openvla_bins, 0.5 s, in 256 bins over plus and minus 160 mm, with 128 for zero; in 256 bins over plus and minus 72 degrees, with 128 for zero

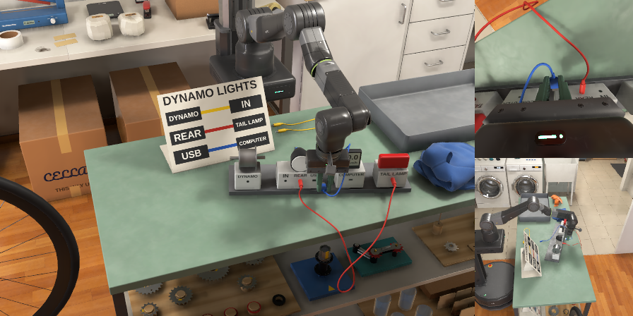R 242 80 1561, 1 74 67, -100 2 0, 16. Base. Camera 1041, -1 -81 -59

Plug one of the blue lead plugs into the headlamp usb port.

115 125 137 128 128 128 16 128 128 128
